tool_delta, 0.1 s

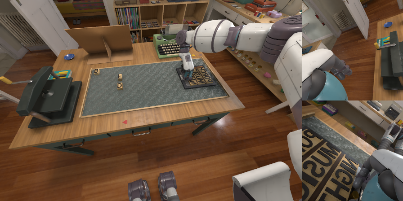R 248 539 561, -2 100 -3, 17 -2 -98, 12, tips 25 36 134, 26 83 135, 9 54 84. L -598 168 15, 0 100 0, 67 0 -75, 119, tips 22 14 152, 30 -130 154, 6 -130 154. Base. Camera 563, 0 84 54, 100 0 0

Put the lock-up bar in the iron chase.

R500500498500500500499t499500500i500499500m500500507 L500500500 B500500500
